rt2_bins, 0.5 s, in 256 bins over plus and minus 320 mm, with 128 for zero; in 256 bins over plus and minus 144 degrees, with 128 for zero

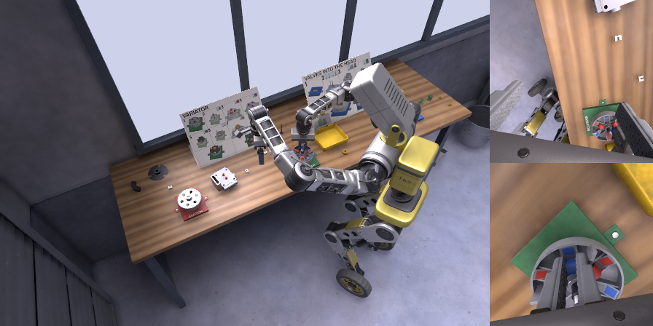R 432 20 59, 0 0 -100, -86 -52 0, 13. L 471 308 285, 0 0 -100, 61 -80 0, 110. Base. Camera -127 1060 1371, 44 -47 -77, -80 -59 -9

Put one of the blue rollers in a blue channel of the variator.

0 128 128 130 128 128 128 190 128 128 128 128 128 128 0 128 128 128
